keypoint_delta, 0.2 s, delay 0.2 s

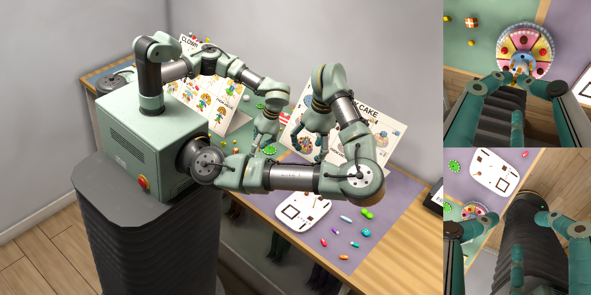R 294 846 910, 0 100 0, -66 0 -75, 53, tips 0 -35 147, 30 17 147, -30 18 146. L 188 1087 1177, -14 99 2, 99 14 -1, 42, tips 0 7 146, 12 -8 149, -56 -33 147. Base. Camera 2018, 3 68 73, 100 -4 0

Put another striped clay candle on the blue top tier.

R500500500497500497503500504t500500500i500500500m500500500 L503527498485498500514502500t500497499i497503498m500500500 B500500500
